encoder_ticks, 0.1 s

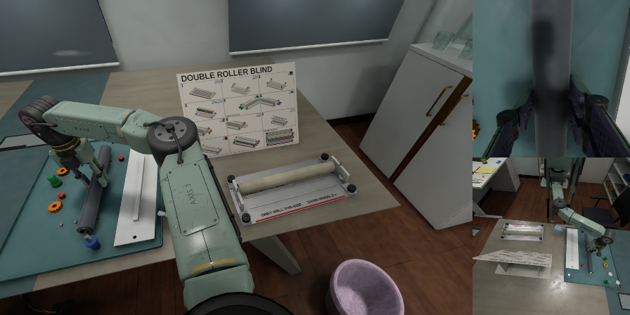R joints -15 93 -93 62 -87 91 62, 680 462 792, 1 -5 -100, 26 -96 5, 37. Torso joints 611. Base. Head 2 45. Camera 238 3 1343, 71 2 -70, 3 -100 0
1873,3104,987,2754,1056,3083,2756,37,611,0,0,2048,2068,2557

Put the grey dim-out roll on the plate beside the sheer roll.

1890,3134,1002,2776,1071,3108,2773,0,611,0,0,2048,2070,2557
